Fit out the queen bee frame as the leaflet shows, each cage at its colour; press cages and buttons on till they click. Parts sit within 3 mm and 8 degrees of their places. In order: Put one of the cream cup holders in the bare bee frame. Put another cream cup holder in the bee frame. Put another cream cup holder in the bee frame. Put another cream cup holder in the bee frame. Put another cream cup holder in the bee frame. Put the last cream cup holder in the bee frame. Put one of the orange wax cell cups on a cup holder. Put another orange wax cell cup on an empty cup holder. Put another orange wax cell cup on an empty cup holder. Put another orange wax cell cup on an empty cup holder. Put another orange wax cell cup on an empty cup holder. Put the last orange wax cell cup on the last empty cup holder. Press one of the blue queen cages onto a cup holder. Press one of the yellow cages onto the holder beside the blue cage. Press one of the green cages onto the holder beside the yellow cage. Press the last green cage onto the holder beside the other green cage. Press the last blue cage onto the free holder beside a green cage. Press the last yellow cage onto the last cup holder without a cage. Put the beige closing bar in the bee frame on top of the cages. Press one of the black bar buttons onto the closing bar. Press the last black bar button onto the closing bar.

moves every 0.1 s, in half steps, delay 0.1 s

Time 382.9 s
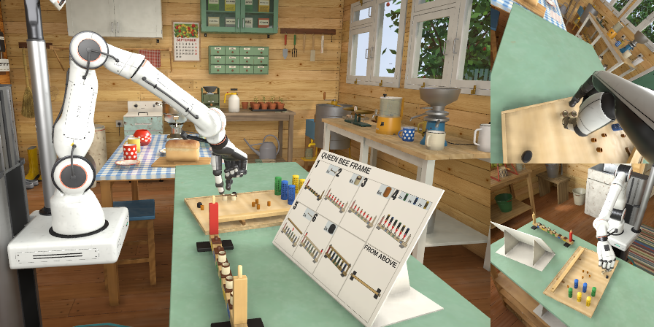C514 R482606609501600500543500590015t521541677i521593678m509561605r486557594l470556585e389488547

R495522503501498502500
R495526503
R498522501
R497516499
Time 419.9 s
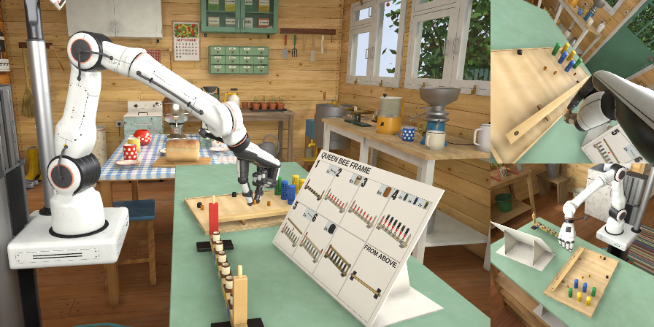C514 R508594539501600501574499567000t521552677i523580678m509563594r485559584l469557576e393488536

R483484393499508503500
R483486393499508503500
R483488393497508502500
R483490393497508502500
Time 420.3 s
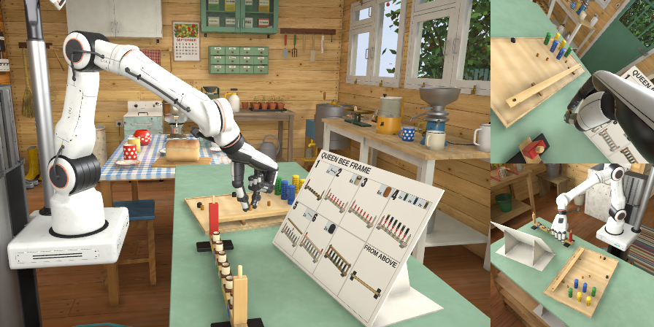C514 R505591516501600501578499563000t521552677i523580678m509563594r485559584l469557576e393489531

R483492390498508501500
R482494391498508501500
R482494391498508501500
R482496391497508502500
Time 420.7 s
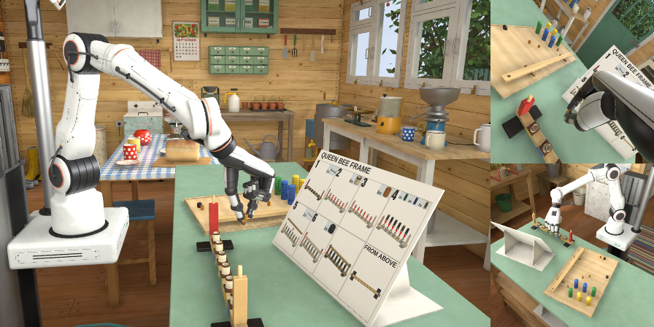C514 R501589492501600501581499558000t521552677i523580678m509563594r485559584l469557576e396491525

R483498393497510502500
R481500394498510501500
R481502394498508501500
R482506391498508501500
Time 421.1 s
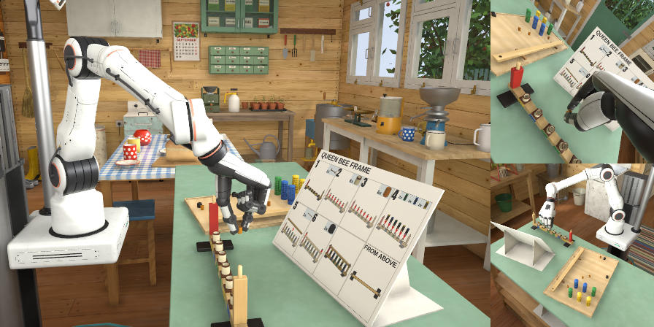C514 R498589468500600500585500552000t521552677i523580678m509563594r485559584l469557576e400494515

R483510397498508501500
R484514402497508499500
R485520420497506499500
R490524438497506499500
